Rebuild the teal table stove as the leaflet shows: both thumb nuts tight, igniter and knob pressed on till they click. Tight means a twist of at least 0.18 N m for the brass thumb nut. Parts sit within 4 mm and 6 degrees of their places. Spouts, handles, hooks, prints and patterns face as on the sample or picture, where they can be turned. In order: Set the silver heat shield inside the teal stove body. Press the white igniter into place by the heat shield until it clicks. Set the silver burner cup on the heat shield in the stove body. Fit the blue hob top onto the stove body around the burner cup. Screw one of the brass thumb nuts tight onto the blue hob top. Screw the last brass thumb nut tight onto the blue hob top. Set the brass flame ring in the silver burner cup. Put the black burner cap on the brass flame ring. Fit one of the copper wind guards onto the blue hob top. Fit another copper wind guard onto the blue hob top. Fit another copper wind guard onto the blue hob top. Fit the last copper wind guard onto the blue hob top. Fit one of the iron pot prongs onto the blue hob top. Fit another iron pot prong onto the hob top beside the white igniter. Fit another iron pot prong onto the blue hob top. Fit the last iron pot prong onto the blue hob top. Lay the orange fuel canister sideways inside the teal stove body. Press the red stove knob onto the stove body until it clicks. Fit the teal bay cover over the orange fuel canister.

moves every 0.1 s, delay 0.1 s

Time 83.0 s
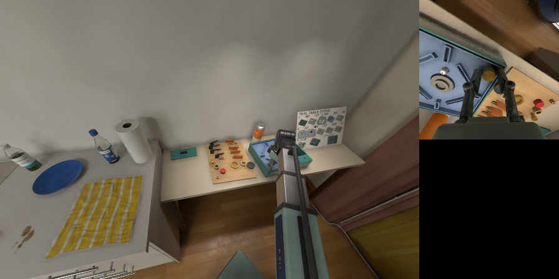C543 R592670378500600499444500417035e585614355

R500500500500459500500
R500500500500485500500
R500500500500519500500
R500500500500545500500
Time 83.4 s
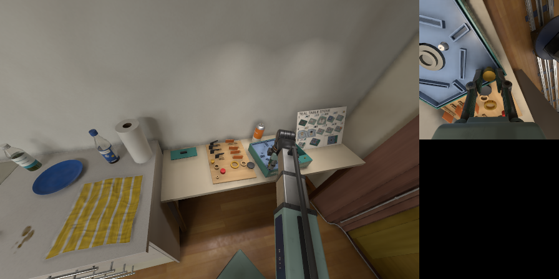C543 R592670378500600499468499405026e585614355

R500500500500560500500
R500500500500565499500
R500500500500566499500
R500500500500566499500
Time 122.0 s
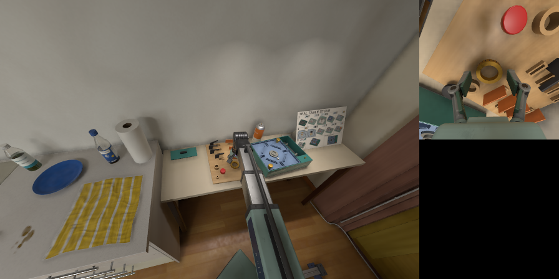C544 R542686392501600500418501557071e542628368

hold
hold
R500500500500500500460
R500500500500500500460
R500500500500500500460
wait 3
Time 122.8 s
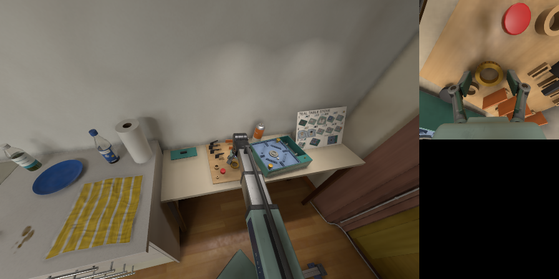C543 R542687392501600500418501557068e542629367

R500500500500500500460
R500500500500500500460
R500500500500500500490
R500500500500500500490
R500500500500500500490
hold
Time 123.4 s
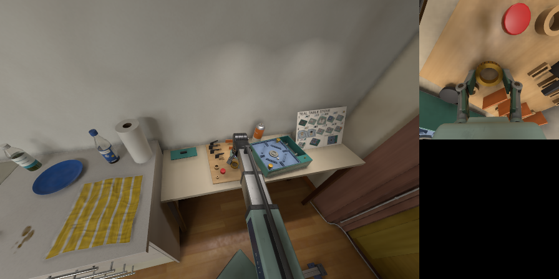C543 R542687392501600500418501557053e542629367

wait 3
R501490500
R502479501
R508465502
R514457504
R524458505
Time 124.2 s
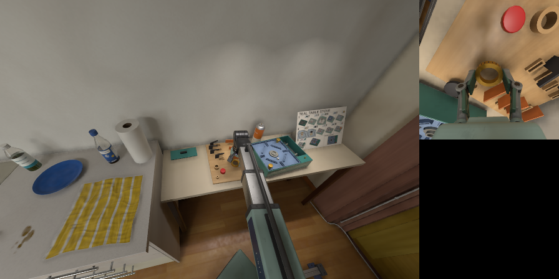C544 R544678392501600500417501557053e544620368

R533464507
R543474509
R551482511500499500500
R556490512
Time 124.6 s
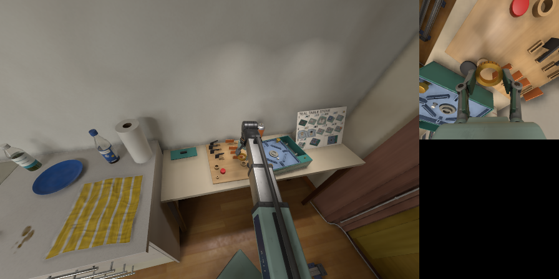C543 R556666395500600500417500556053e556611371

R559495513
R560500513
R559503513
R559505513
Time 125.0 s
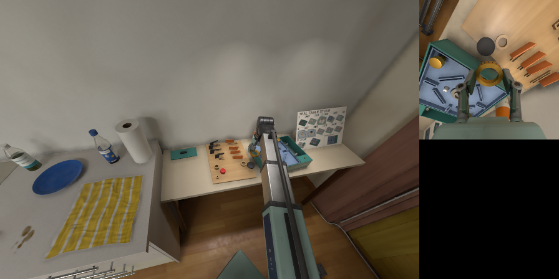C544 R577665400500600500417500556053e575610376

R559505513
R557506512
R553507511500500500500
R541509509
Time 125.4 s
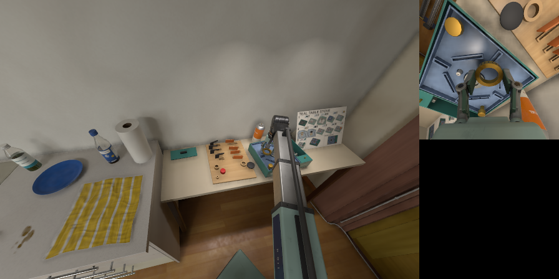C544 R598667404500600500417500556053e593612381

R529509506501499500500
R515507503
hold
R501500500500500500500
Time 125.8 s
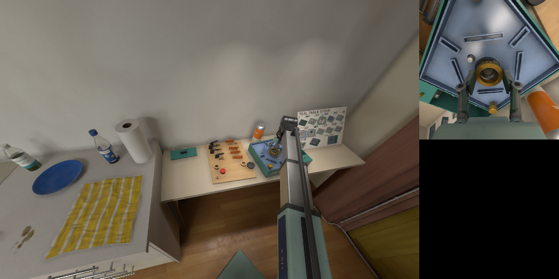C544 R607670406500600500416500555053e600614383

hold
hold
R500500500
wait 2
R500501500
R500502500500500499500
R500504499
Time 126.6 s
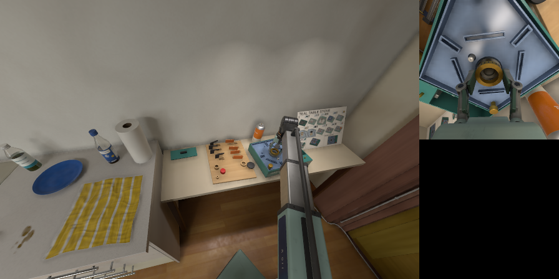C544 R608670406500600500417500555053e600614383

R500504499
R500504500
R500505500
R500505500
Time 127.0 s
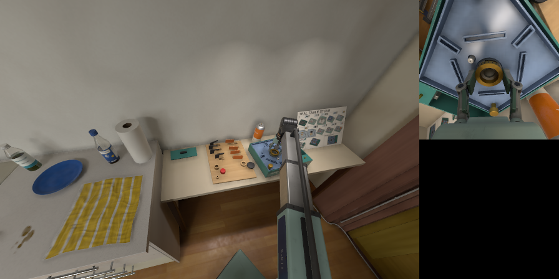C544 R608672406501600500417500555053e600616382

R500505500
R500503500
R500502500
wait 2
R500500500
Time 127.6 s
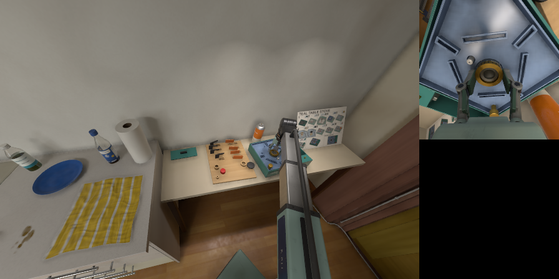C543 R608673406501600500417500555053e600617383

hold
hold
hold
R500500500500500500513
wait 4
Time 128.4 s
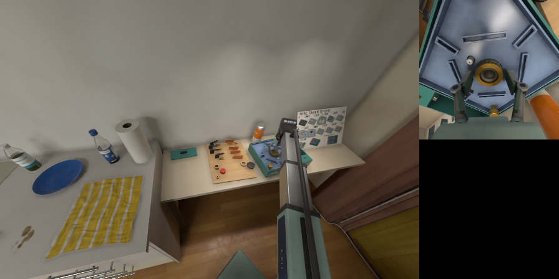C543 R608673406501600500417500555066e600617383

hold
R498493499500501500500
R494487498500503500500
R482484492500511500500
R468486487500518500500
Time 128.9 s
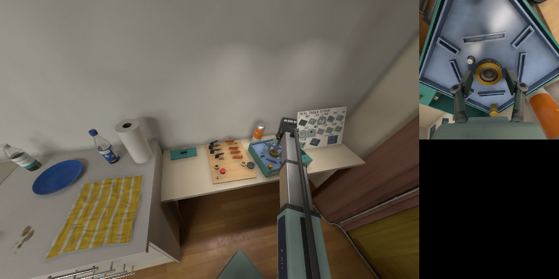C543 R606670406501600500418500557066e597614382

R454491481500525500500
R446495478500529500500
R442499475500532500500
R442501475500532501500
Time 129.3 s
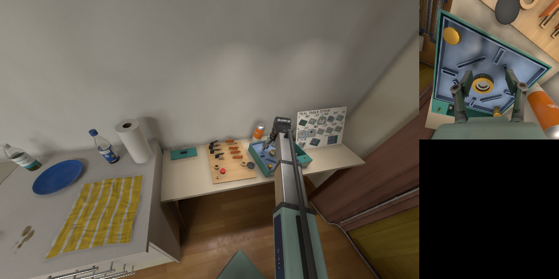C544 R590667399501600500439501580066e581612374

R446505477500530501500
R453510481500527501500
R466516486500520500500
R479519492500514500500
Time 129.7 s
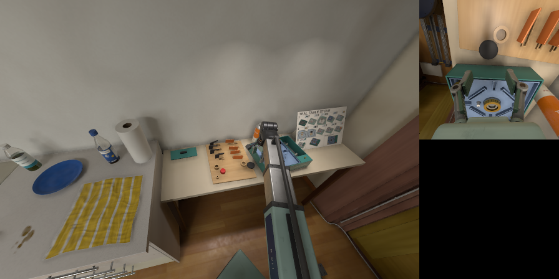C543 R572669391501600500471500596066e567614366

R491514496
R497507499
hold
hold
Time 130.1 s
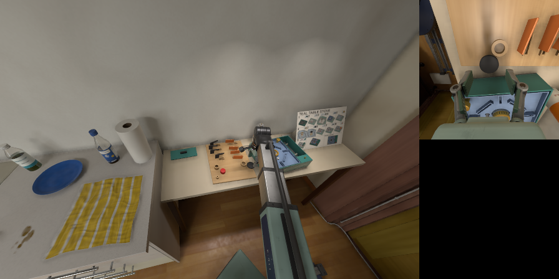C543 R568674390501600500480500598066e564617365

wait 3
R500511500500500501500
R500522500
R500529500
R500527500
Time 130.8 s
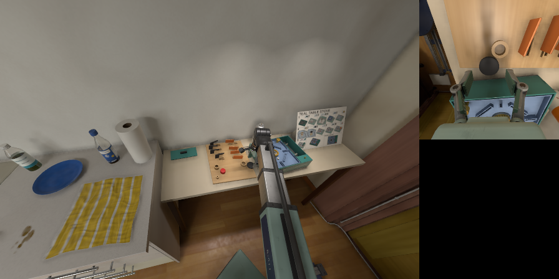C544 R568678390500600500480500598066e565623365

R500518500
hold
R500502500
hold
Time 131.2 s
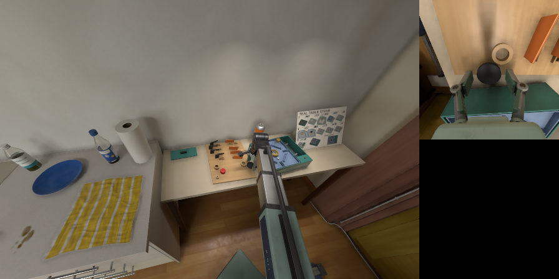C543 R568684390500600500480500598066e565627365

R500500500500500500460
R500500500500500500460
R500500500500500500460
R500500500500500500460
R500500500500500500490
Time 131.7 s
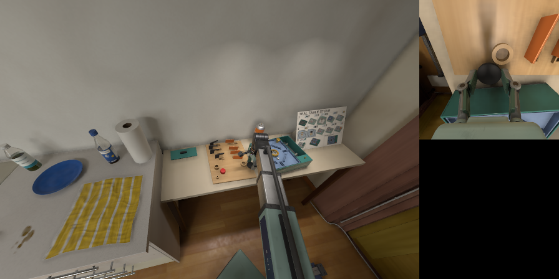C543 R568684390500600500480500598049e565627365

R500500500500500500490
R500500500500500500490
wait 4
R501489500500499500500
R502476500500498500500
R506462502500496500500
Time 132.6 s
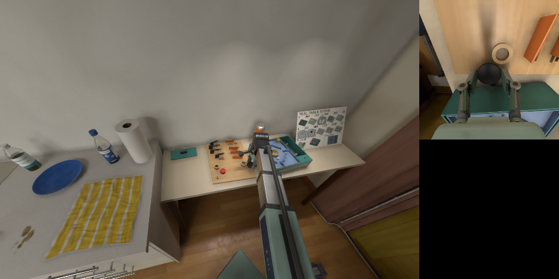C544 R568681390500600500479500598048e565624365

R510455504500495500500
R518457508500494500500
R524463511500494500500
R533474514500494500500
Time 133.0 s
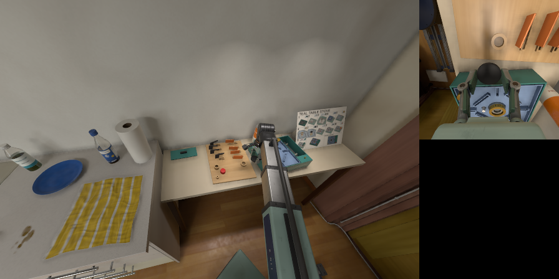C543 R574666392500600500472500596048e570611368

R541484517500493500500
R549493520500492500500
R554501523500492500500
R556506524500492500500
